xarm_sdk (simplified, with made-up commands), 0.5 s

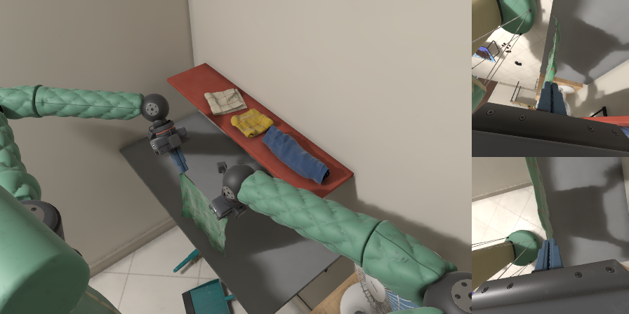R 528 183 300, -2 31 -95, 100 6 0, 2. L 513 404 299, 4 -62 -79, 100 9 -2, 2. Base. Camera 208 -330 1164, 39 57 -72, 82 -57 0
right.set_servo_cartesian([528.1, 182.8, 299.8, -179.7, -18.4, 93.6])
right.set_gripper_position(14)
left.set_servo_cartesian([513.4, 403.9, 299.4, -178.5, 38.1, 96.0])
left.set_gripper_position(18)
base.move(0.0, 0.0, 0.0)

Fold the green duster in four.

right.set_servo_cartesian([526.8, 184.1, 300.2, -179.8, -18.3, 93.6])
right.set_gripper_position(0)
left.set_servo_cartesian([512.2, 406.2, 299.2, -178.5, 38.2, 96.0])
left.set_gripper_position(24)
base.move(-0.1, 0.0, 0.0)
